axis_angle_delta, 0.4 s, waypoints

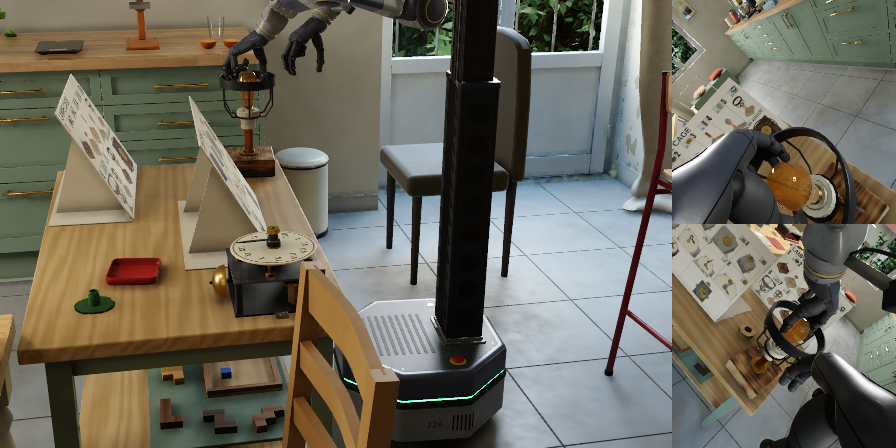R 341 -38 1061, 0 0 -100, 94 35 0, 64, tips 15 7 125, 24 86 125, 6 86 125, -10 40 66, -22 39 59. L 503 42 1051, -1 0 -100, -96 30 1, 61, tips 15 -9 124, 24 -84 125, 6 -85 125, -10 -40 66, -22 -39 59. Base. Camera 577 2427 1576, -12 -92 -36, -99 13 1

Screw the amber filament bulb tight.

right position: 0.0 -0.1 0.0; gripper: 6.4; thumb: 0.0 0.0 0.0; index: 0.0 0.0 0.0; middle: 0.0 -0.1 0.0; ring: 0.0 0.0 0.0; little: 0.0 0.0 0.0
left position: 0.1 -0.2 0.0; rotation: 0.00 0.00 1.00 46.7; thumb: 0.0 0.0 0.0; index: 0.0 -0.1 0.0; middle: 0.0 0.0 0.0; ring: 0.0 0.0 0.0; little: 0.0 0.0 0.0
base: 0.0 0.0 0.0
